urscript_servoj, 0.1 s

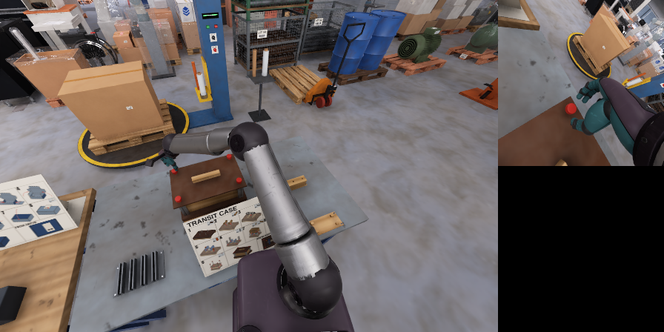R joints -25 61 34 62 -48 30 22, 573 496 1047, 1 -2 -100, 68 74 0, 42, tips 14 17 124, 23 74 126, 5 74 126, -10 42 58, -22 40 52. Torso joints 820. Base. Camera 20 152 1701, 63 -4 -77, -6 -100 0
servoj([-0.4403, 1.0721, 0.6012, 1.0882, -0.8464, 0.5205, 0.3816])
rq_move(143)
set_thumb([0.014, 0.017, 0.124])
set_index([0.023, 0.074, 0.126])
set_middle([0.005, 0.074, 0.126])
set_ring([-0.010, 0.042, 0.058])
set_little([-0.022, 0.040, 0.052])
set_torso([0.820])
set_base([0.000, 0.000, 0.0000])

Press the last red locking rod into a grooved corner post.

servoj([-0.3951, 0.9510, 0.6413, 1.1834, -0.8173, 0.5631, 0.3826])
rq_move(93)
set_thumb([0.015, 0.008, 0.124])
set_index([0.023, 0.085, 0.126])
set_middle([0.006, 0.084, 0.126])
set_ring([-0.010, 0.042, 0.061])
set_little([-0.021, 0.039, 0.055])
set_base([0.000, 0.000, 0.0003])
